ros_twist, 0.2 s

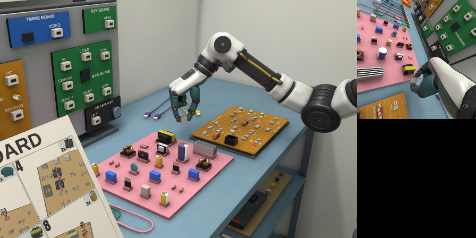R 590 -370 75, 1 0 -100, 88 48 1, 6, tips 15 31 124, 16 59 126, 6 45 63, -10 43 56, -22 42 51. Base. Camera 420 589 489, 17 -90 -40, -98 -20 3

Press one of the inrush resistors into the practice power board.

twist: {linear: {x: -0.073, y: -0.067, z: -0.002}, angular: {x: 0.01, y: -0.01, z: 0.68}}
gripper: {position: 0.000}
thumb: {thumb_x: 0.000, thumb_y: 0.000, thumb_z: 0.000}
index: {index_x: 0.000, index_y: 0.000, index_z: 0.000}
middle: {middle_x: 0.000, middle_y: 0.000, middle_z: 0.000}
ring: {ring_x: 0.000, ring_y: 0.000, ring_z: 0.000}
little: {little_x: 0.000, little_y: 0.000, little_z: 0.000}
cmd_vel: {linear: {x: 0.000, y: 0.000}, angular: {z: 0.00}}
